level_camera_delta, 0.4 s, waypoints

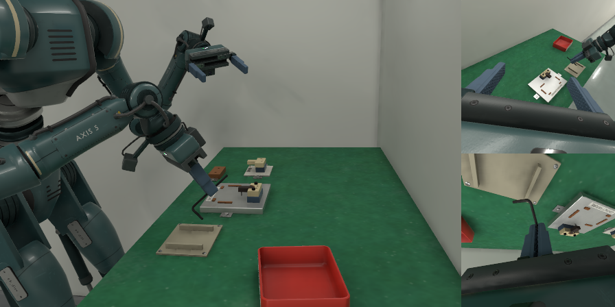R -51 253 792, 51 84 20, -43 4 90, 3. L -20 57 1138, 46 38 -80, -89 11 -45, 110. Base. Camera 336, -1 23 97, 100 4 0

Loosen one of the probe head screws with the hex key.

R524487517537536501497
